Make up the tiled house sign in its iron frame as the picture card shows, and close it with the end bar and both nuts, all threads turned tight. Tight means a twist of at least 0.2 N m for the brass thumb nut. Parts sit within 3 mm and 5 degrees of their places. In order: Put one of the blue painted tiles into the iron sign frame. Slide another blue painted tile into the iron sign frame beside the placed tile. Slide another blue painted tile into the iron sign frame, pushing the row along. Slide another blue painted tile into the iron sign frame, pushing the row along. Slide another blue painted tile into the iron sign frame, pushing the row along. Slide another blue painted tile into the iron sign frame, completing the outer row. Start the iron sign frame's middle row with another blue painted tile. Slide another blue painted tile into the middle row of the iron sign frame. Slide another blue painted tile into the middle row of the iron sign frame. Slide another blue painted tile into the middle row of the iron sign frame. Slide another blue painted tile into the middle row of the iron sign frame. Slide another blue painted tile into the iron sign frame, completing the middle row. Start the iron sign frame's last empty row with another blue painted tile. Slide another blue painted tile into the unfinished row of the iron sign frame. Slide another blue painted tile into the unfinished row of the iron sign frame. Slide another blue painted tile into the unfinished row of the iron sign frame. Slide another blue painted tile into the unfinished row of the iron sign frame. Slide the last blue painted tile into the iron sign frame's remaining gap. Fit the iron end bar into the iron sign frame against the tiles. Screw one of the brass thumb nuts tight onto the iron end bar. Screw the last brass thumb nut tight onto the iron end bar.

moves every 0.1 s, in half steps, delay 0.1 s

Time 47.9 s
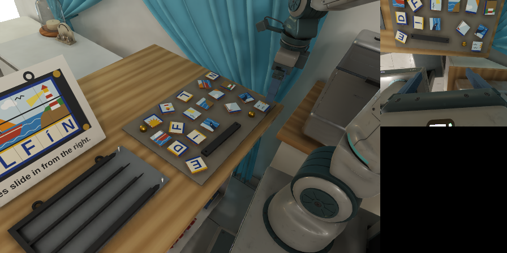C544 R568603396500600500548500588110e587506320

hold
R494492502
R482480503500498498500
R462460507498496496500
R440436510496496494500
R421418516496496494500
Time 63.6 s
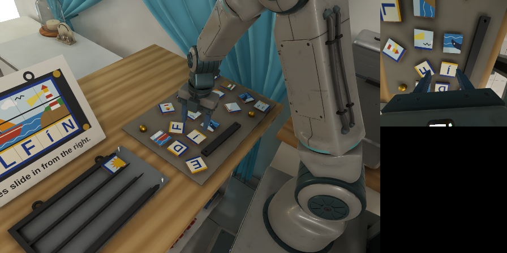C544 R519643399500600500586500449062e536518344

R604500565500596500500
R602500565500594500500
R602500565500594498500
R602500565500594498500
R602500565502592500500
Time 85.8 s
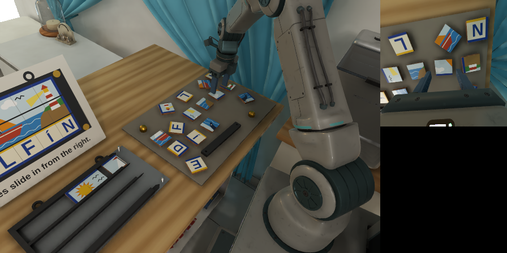C544 R540646453500600500566500575062e550534383

R500500500500526500500
R500500500500536500500
R498500500500550500500
R498500500500564500500
R500500500500576500500
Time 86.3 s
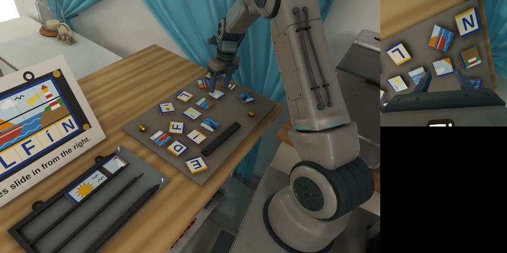C544 R540646453500600500587500549062e546535382

R500500500500584500500
R500500500500588500500
R500500502500588500500e462512491
R500500502500588500500
R498500502500588500500
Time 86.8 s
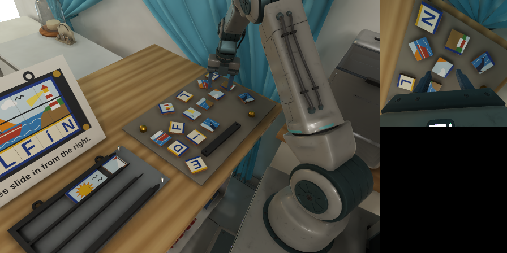C544 R540646453500600500598500483062e539537381

R500500500500588500500
R500500500500588500500
R498500500500590500500
R500500500500590500500
R500500500502588500500
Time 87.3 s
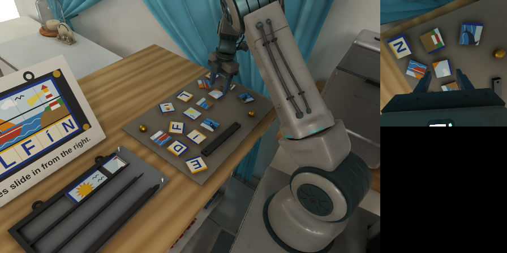C544 R540646453500600500548500412062e530542379

R500500500502588500500
R500500500500588500500
R500500502500588500500
R500500500500580500500
R500500500500570500500
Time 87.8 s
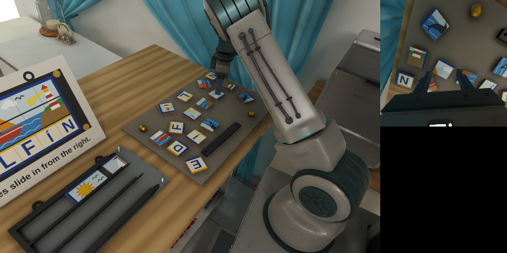C544 R540646453500600500478500402062e524545378

R500500500500558500500
R500500500502546500500e482514495
R500500500502530500500
R498500500500518500500
hold
